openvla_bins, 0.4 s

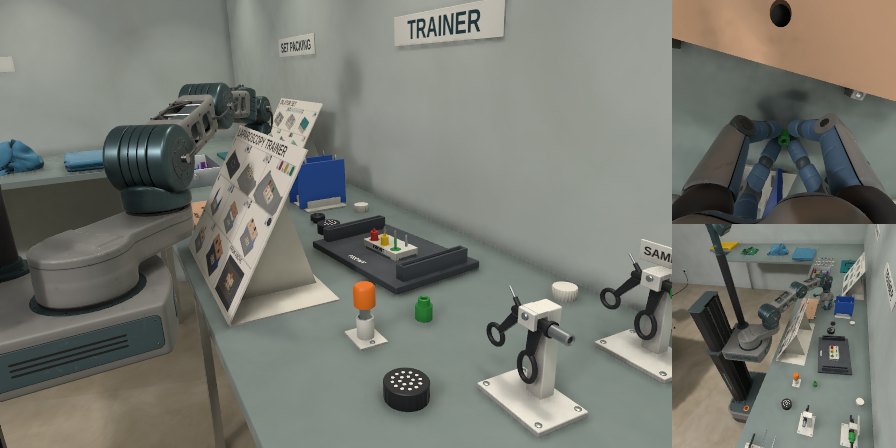R -191 -62 1438, 10 92 37, 10 -38 92, 19, tips 0 -18 158, 20 0 157, 0 20 158, -19 0 158. Base. Camera 390, -5 -95 -30

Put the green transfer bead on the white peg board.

128 128 128 128 128 128 0 128 128 127 126 128 128 128 127 127 129 128 127 128 128 128
